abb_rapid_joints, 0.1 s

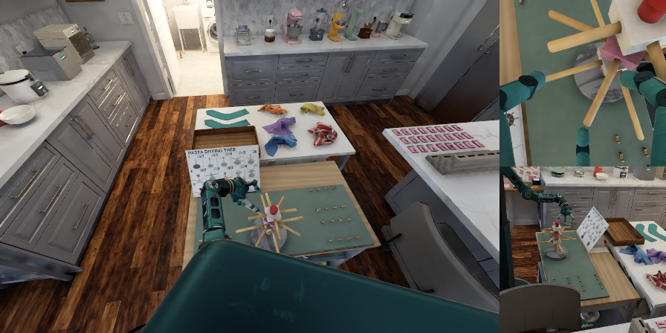R joints 62 29 56 -63 -69 -129, 144 -493 239, -56 -10 -82, 24 93 -28, 98, tips 0 -58 153, 49 29 153, -50 29 153. Torso joints 842. Base. Head -75 50. Camera 49 -75 1003, 16 -62 -77, -97 -25 0
MoveAbsJ [62.4,29.1,56.1,-63.3,-68.7,-128.9], vmax, fine, tool0;
g_MoveTo 98.3;
Set_thumb [0.0,-57.6,152.7];
Set_index [49.4,28.5,152.6];
Set_middle [-50.0,28.9,152.8];
Set_torso [842.3];
Set_base [0.0,0.0,0.0];
Set_head [-75.3,50.0];

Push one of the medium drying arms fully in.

MoveAbsJ [62.9,28.4,57.3,-63.1,-68.4,-129.6], vmax, fine, tool0;
g_MoveTo 98.5;
Set_thumb [0.0,-57.3,152.7];
Set_index [49.6,28.9,152.6];
Set_middle [-50.1,29.3,152.8];
